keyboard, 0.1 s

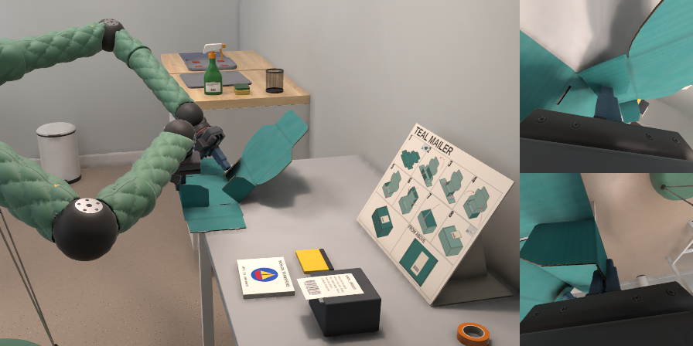R -232 651 1603, -10 87 49, -98 1 -21, 3. L -109 656 1780, 57 64 -51, 48 -77 -43, 0. Base. Camera 700, 0 36 93, 100 0 0

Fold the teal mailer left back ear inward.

R> x3
